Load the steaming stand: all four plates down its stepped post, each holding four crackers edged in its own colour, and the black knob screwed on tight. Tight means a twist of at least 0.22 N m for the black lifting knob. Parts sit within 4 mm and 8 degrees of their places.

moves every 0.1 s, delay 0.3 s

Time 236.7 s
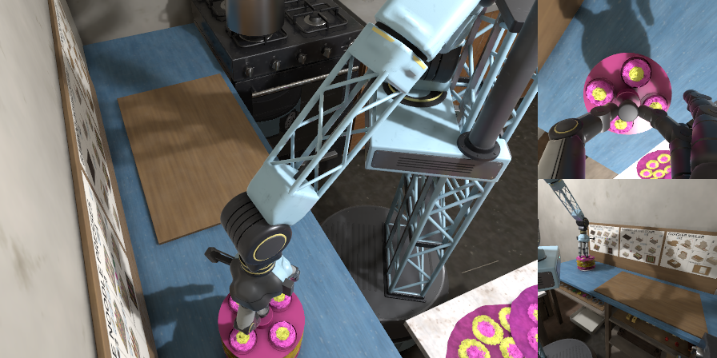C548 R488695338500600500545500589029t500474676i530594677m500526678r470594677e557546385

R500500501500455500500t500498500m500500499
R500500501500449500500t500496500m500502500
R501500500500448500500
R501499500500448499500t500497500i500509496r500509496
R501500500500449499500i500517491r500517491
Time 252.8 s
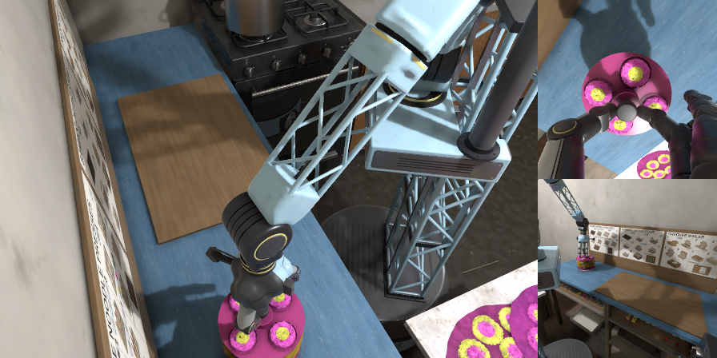C548 R488696339500600500547500588028t500472676i530595676m500524677r470595676e558546385

R500500501500488500500t500499500m500501500
R500500501500480500500
R500500500500467500500t500499500m500501500
R500500500500455500500t500499500m500501500
R500500500500449500500t500497500m500503500
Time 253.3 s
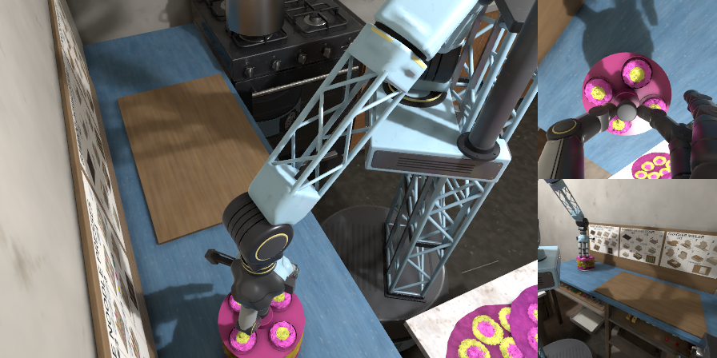C548 R488696339500600500535500594031t500471676i530595676m500525678r470595676e556546386

R500499501500449500500
R500499500500449499500i500504498r500504498
R500499500500449499500i500516491m500502500r500515492
R499500500500448499500i500519489r500520489
R500500500499448500500i500518489r500519488
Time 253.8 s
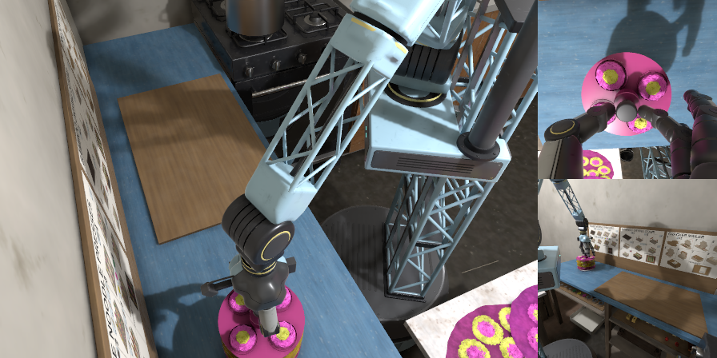C548 R488696339499600501446499584037t500468676i530596676m500528678r470595676e546543394

R500499500499448500500i500514489r500514490
R500499501500448499500i500510492m500501500r500510492
R500500500500447499500
R500500500500448499500i500504497
R500500500500449500500r500502498
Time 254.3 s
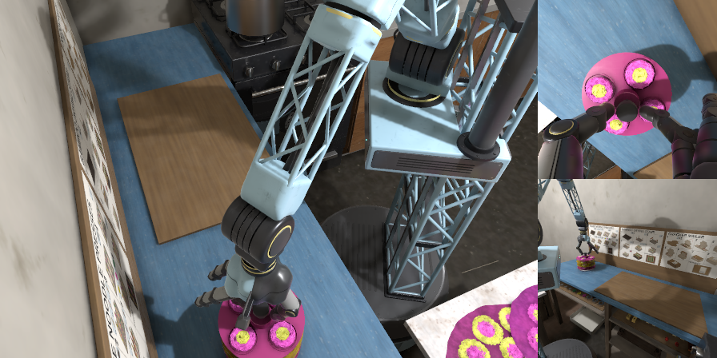C548 R488696339499600500401499514039t500468676i530619662m500529678r470620661e536542402

R500499501499449500500
R501500501500449499500
R500500501500449499500
R500500499500449500500
R500500500500449500500
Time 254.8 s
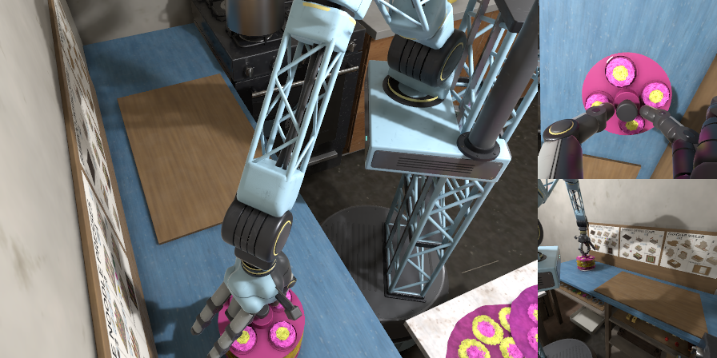C548 R488696339500600500438500422039t500468676i530624658m500530678r470624657e525543410

R501500500500448499500
R500500500500449499500
R500500500500449500500
R500500501500449500500
R501500501499449500500
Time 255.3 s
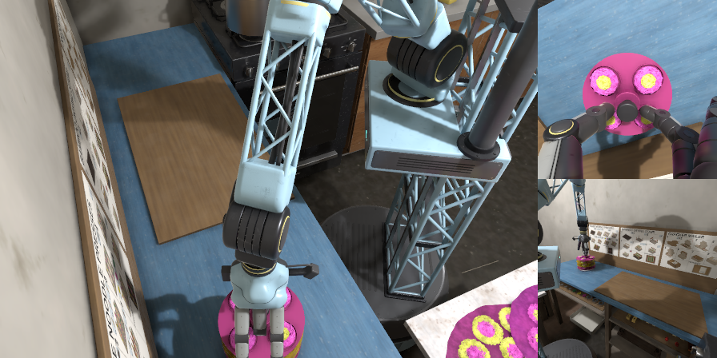C548 R488696339500600500518500402039t500468676i530623658m500530678r470625657e514546417

R500500501500450499500
R500500500500451499500
R500500499500451500500
R500500500500451500500
R501500501500451500500
